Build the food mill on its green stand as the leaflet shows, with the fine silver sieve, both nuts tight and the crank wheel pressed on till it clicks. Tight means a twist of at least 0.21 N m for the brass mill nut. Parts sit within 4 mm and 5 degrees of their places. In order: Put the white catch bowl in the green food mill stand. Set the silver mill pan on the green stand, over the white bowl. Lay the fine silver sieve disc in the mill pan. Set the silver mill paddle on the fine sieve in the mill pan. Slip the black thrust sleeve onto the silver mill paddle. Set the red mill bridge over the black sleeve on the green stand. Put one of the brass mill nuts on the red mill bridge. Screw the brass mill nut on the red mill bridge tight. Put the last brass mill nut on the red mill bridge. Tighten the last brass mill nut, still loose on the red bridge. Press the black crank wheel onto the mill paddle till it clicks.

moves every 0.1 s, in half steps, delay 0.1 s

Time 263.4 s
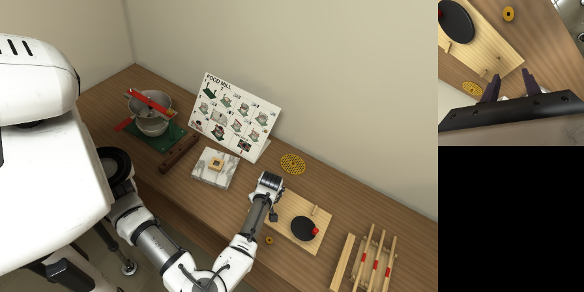C550 R566722353512597519410519461046e509654267

R536564415475474512500
R536558417477476510500
R528548432483480509500e509506509
R520534452488486505500
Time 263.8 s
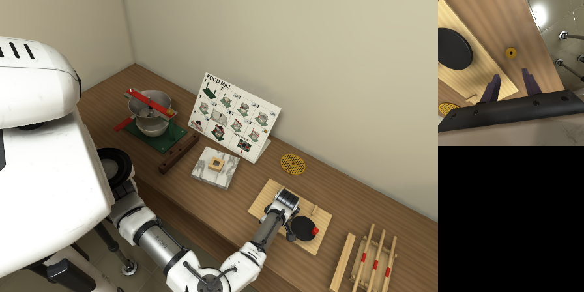C550 R574736334501600504418503442046e511658269

R510516475492492503500
R503506490
hold
hold
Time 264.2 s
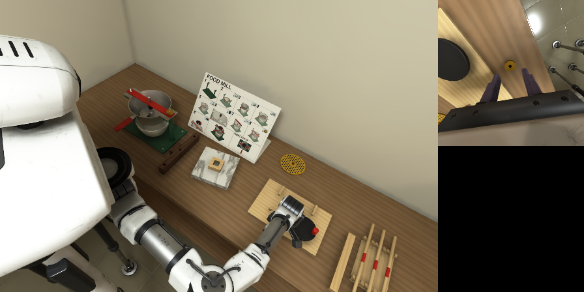C550 R575738331499600500421499439046e512658270

R502516500500500498500
R502532500
R502542502
R502542502
R500540500
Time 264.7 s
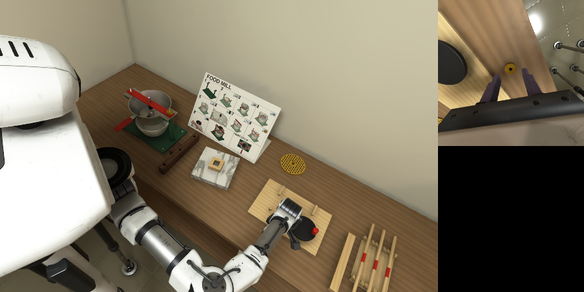C550 R575744331500600500421500439046e513662271

R500536500
R500530500e505510507
R500528500
R500518500
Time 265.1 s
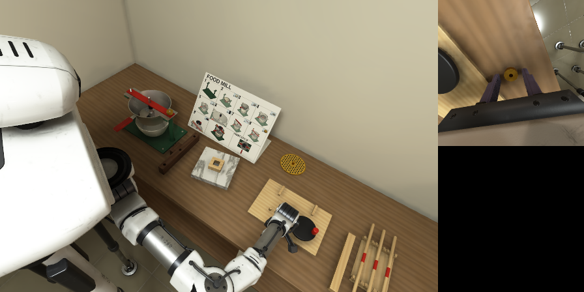C550 R575751331500600500421500439046e513665272

hold
hold
R500498500500500500460
R500498500500500500460
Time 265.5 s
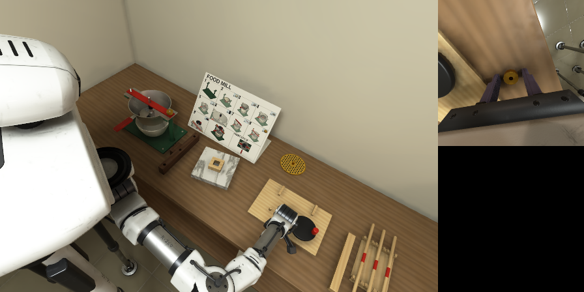C550 R575753331500600500421500439046e514666272

R500500500500500500460
R500500500500500500460
hold
hold
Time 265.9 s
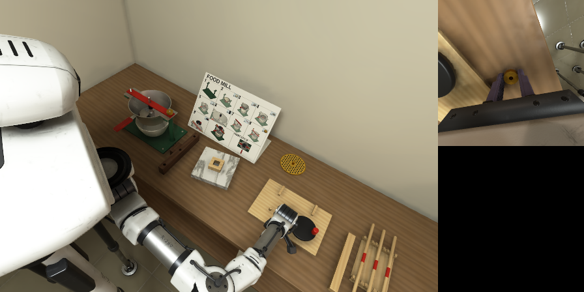C550 R575753331500600500421500439029e514666272

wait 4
R500478500
R498452502
R489434515500494496500
R475432532503486492500
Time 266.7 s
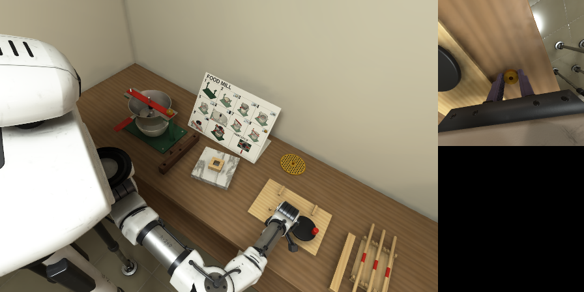C550 R575747331500600500421500439029e513664271

R461438557505478488500
R447448574505472486500e494462495
R440454585505468486500
R440454587505466484500
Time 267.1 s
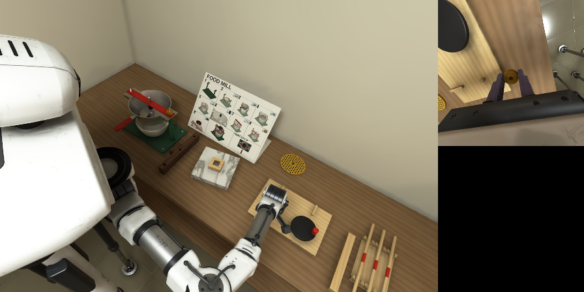C550 R565734346510599504435510425029e511655269

R440454587507466485500
R440456585507466485500e509482511
R440456585507466485500e513478515
R440454585507468485500e518478524
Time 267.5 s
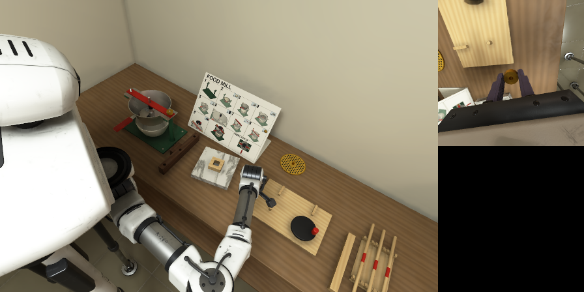C550 R554725361518598512454519414029e512652270

R440454587507468485500e522482528
R440454585507468485500e525482536
R438454587505466484500
R438454587505466484500
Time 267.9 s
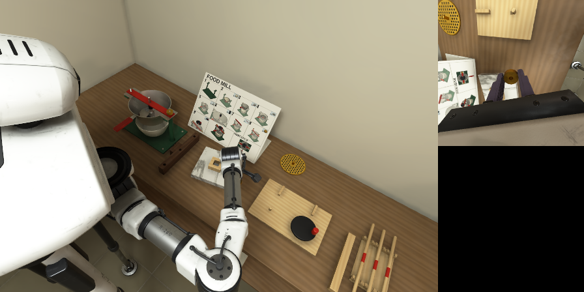C550 R540714381526594523480528406029e518647279

R438454585507466485500
R438454585507466485500e531480557
R436454587507466485500e532476567
R436456587505466484500e532472573
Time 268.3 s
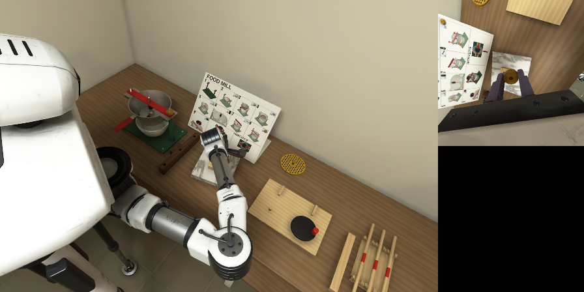C550 R527705399530589534507533406029e525643291

R434460586505466486500
R432460584503466488500
R430462584503466488500
R428464584501466488500e519472596
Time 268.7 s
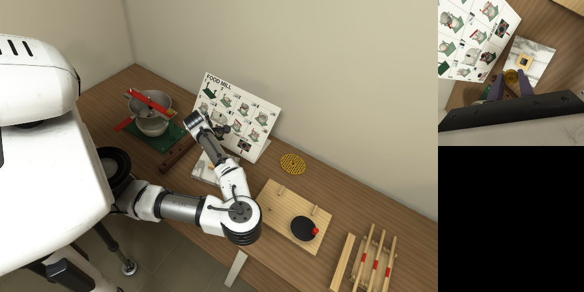C550 R515698414529586542529533410029e529639303

R426468584501464488500e511470601
R422470583499464490500e507472601
R420474581497464492500e501478604
R421476579495464491500e494478606
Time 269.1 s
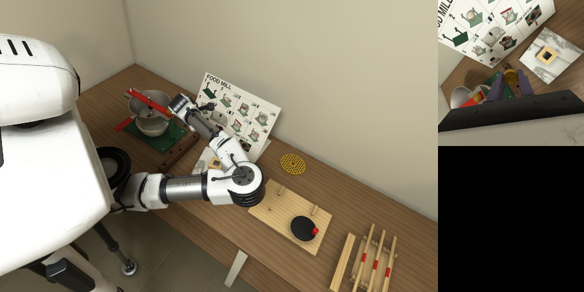C550 R497691433524584548556529422029e532632329

R419480579495464491500e489480605
R417484577495464491500e484490607
R415486575491464493500e486520613
R415490575488464495500e480524613
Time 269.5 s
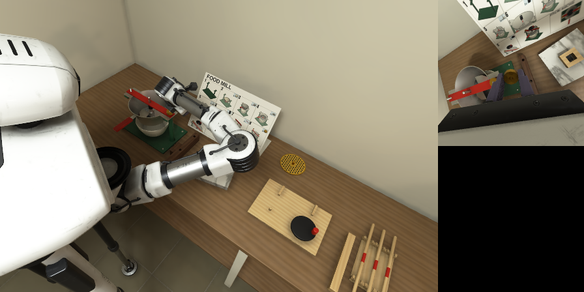C550 R480687449516586549576521438029e529631352

R411494572486464495500e468514612
R411496570486466495500e456500607
R410500566484466495500e449500604
R412504564482466496500e443502599
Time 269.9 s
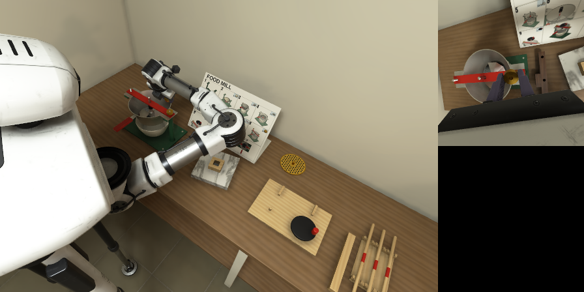C550 R462687463508590542589512457029e521632375

R410508562482466496500e437506597
R410512558480468496500e431514594
R413514554478468498500e424516592
R415516553476470498500e416520587
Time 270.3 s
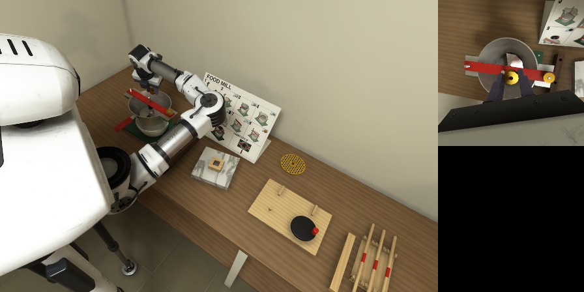C550 R443689475502596529597505478029e506635394

R415518551476470498500e408522582
R415520547476472498500e401526577
R418522543474474498500e393524569
R424522539476476498500e388522562
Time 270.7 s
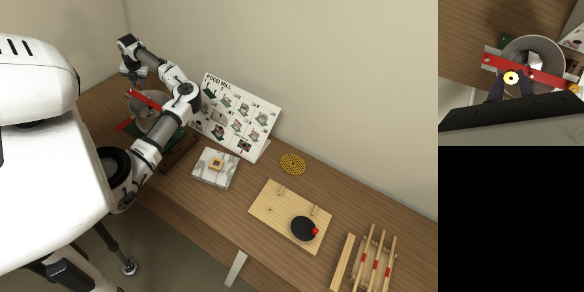C550 R428693484499599514600501495029e491638407

R437520530480480498500
R456514522486486499500
R479506512494492499500
R494502503
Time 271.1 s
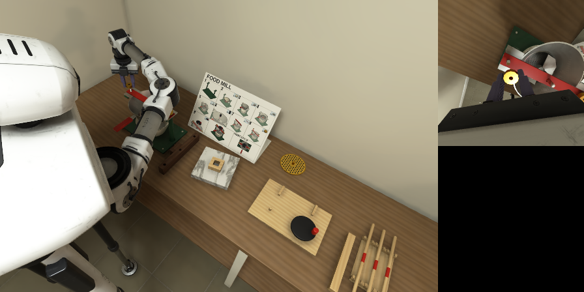C550 R416696490500600500600500509029e469643417

R500500500500500500500
R500500500
hold
R502500502
